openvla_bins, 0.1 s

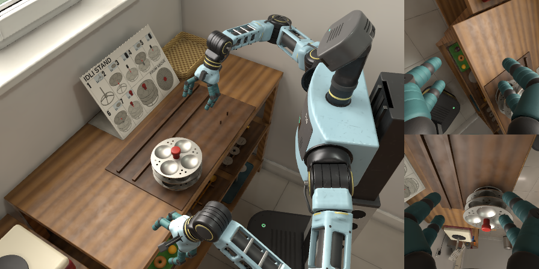R -13 -130 1325, -33 80 51, 82 50 -26, 80, tips 18 -48 131, 19 48 131, -19 48 131, -19 -49 131. L -86 281 960, -49 41 77, -46 -87 17, 79, tips 18 48 131, 19 -48 131, -19 -48 131, -19 48 131. Base. Camera 1127, 0 -66 -75

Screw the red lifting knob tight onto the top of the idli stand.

130 124 131 126 126 130 183 128 128 128 128 128 128 128 128 128 128 128 128 128 128 128 128 128 128 182 128 128 128 128 128 128 128 128 128 128 128 128 128 128 128
